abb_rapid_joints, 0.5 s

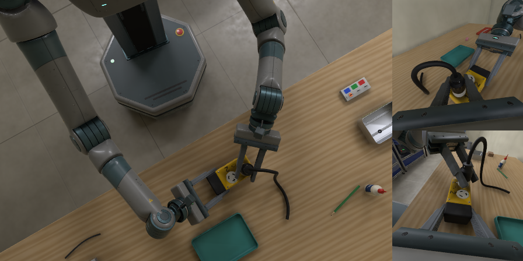R joints 48 6 -26 60 -106 88 -72, 707 29 826, -9 78 -62, 99 12 0, 70. L joints 30 25 -27 108 -141 65 1, 721 111 880, 67 -49 -56, -59 -80 0, 39. Torso joints 687. Camera 635 -16 1841, -11 5 -99, 41 91 0
T_ROB_R: MoveAbsJ [48.5,6.4,-26.2,60.3,-105.9,88.4,-71.9], vmax, fine, tool0;
T_ROB_R: g_MoveTo 69.9;
T_ROB_L: MoveAbsJ [30.2,24.6,-27.1,108.3,-141.4,64.8,1.0], vmax, fine, tool0;
T_ROB_L: g_MoveTo 39.0;
Set_torso [686.7];

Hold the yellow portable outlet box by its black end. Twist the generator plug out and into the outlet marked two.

T_ROB_R: MoveAbsJ [48.0,6.3,-26.7,60.2,-106.9,87.6,-71.6], vmax, fine, tool0;
T_ROB_R: g_MoveTo 59.7;
T_ROB_L: MoveAbsJ [31.7,24.9,-26.8,109.4,-140.3,66.7,1.8], vmax, fine, tool0;
T_ROB_L: g_MoveTo 29.0;
